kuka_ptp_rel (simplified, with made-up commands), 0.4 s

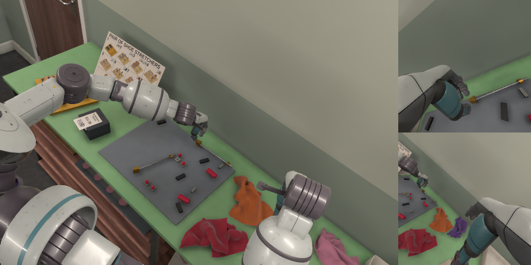R joints 30 67 47 108 75 -111 1, 465 -672 459, 0 0 -100, 100 0 0, 119, tips 21 -14 152, 30 130 154, 6 130 155. L joints 111 0 -107 66 -121 61 -102, 859 -227 109, 0 -1 -100, -100 5 0, 21, tips 21 -38 153, 33 -78 155, 9 -79 154. Torso joints 484. Base. Camera -151 -590 1303, 64 22 -74, 46 -88 13

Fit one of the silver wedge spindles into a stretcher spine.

R: PTP_REL {A1 0.09, A2 0.10, A3 0.01, A4 0.03, A5 0.09, A6 -0.03, A7 0.10}
L: PTP_REL {A1 -8.47, A2 -6.31, A3 10.99, A4 -12.08, A5 -5.66, A6 -2.31, A7 -12.81}
L: GRIP(20.6)
